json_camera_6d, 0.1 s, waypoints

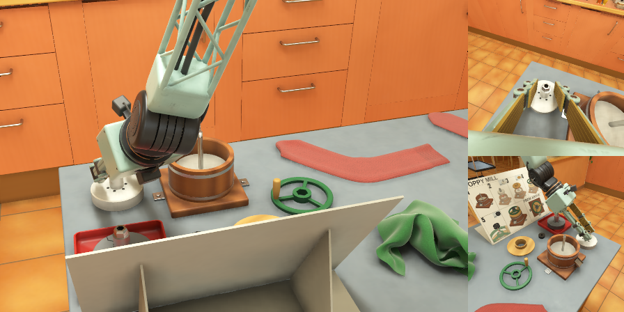R -232 25 1150, -39 21 90, 86 -27 44, 48. Camera 706, 1 -85 -53
{"arm": {"position": [-0.232, 0.025, 1.150], "rotation": [-0.333, -0.940, 0.080, 0.859, -0.267, 0.437], "gripper": 0.048}}

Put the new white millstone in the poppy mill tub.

{"arm": {"position": [-0.232, 0.035, 1.156], "rotation": [-0.332, -0.940, 0.079, 0.858, -0.266, 0.438], "gripper": 0.048}}
